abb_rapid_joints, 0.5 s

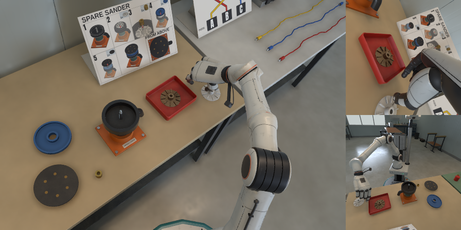R joints 22 28 84 31 58 -124, 752 -143 83, 30 -16 -94, 58 81 4, 32, tips 21 30 177, 22 103 178, 9 62 106, -14 57 94, -30 56 84. Torso joints 364. Camera 96 302 1093, 45 -25 -86, -24 -96 15
MoveAbsJ [21.9,28.1,83.8,31.4,57.7,-123.7], vmax, fine, tool0;
g_MoveTo 31.8;
Set_thumb [21.0,29.5,176.8];
Set_index [21.7,103.5,178.0];
Set_middle [9.3,61.7,105.5];
Set_ring [-14.0,57.2,94.1];
Set_little [-30.3,55.6,84.2];
Set_torso [363.7];

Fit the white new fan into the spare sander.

MoveAbsJ [26.0,30.3,84.1,34.1,50.5,-120.8], vmax, fine, tool0;
g_MoveTo 31.5;
Set_thumb [21.3,30.2,176.1];
Set_index [21.7,103.6,178.0];
Set_middle [9.2,61.2,105.0];
Set_ring [-14.1,57.3,94.0];
Set_little [-30.7,55.8,84.1];
